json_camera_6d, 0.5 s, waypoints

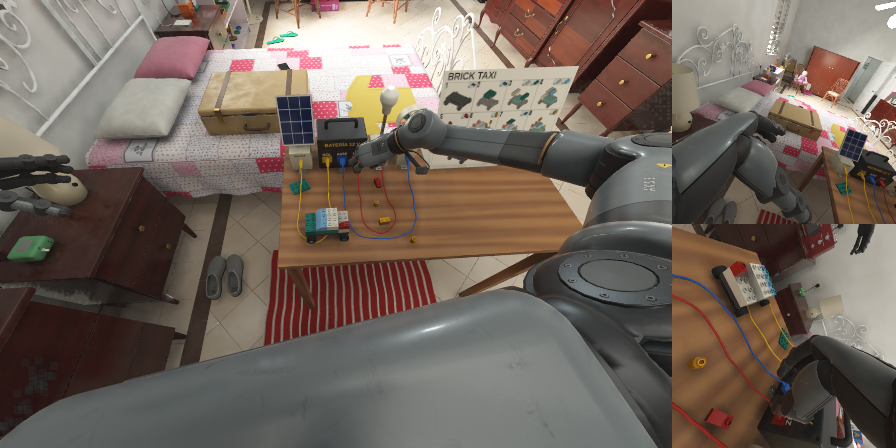R 92 -179 719, -8 4 100, -98 17 -8, 28, tips 17 25 123, 26 69 124, 6 69 124, -13 40 66. L -473 -65 393, 70 -6 71, 51 74 -44, 96, tips 17 13 122, 29 -106 123, 6 -107 125, -18 -107 121. Camera 632, 0 -50 -86
{"right": {"position": [0.092, -0.179, 0.719], "rotation": [0.177, 0.984, -0.022, -0.981, 0.174, -0.081], "gripper": 0.028, "thumb": [0.017, 0.025, 0.123], "index": [0.026, 0.069, 0.124], "middle": [0.006, 0.069, 0.124], "ring": [-0.013, 0.040, 0.066]}, "left": {"position": [-0.473, -0.065, 0.393], "rotation": [0.500, -0.673, -0.545, 0.513, 0.737, -0.440], "gripper": 0.096, "thumb": [0.017, 0.013, 0.122], "index": [0.029, -0.106, 0.123], "middle": [0.006, -0.107, 0.125], "ring": [-0.018, -0.107, 0.121]}}

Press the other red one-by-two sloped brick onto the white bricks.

{"right": {"position": [0.134, -0.197, 0.765], "rotation": [0.309, 0.907, -0.287, -0.949, 0.274, -0.154], "gripper": 0.028, "thumb": [0.017, 0.025, 0.123], "index": [0.025, 0.069, 0.124], "middle": [0.006, 0.069, 0.124], "ring": [-0.013, 0.040, 0.067]}, "left": {"position": [-0.472, -0.065, 0.394], "rotation": [0.500, -0.674, -0.544, 0.514, 0.736, -0.440], "gripper": 0.096, "thumb": [0.017, 0.013, 0.122], "index": [0.029, -0.106, 0.124], "middle": [0.006, -0.107, 0.125], "ring": [-0.018, -0.107, 0.121]}}
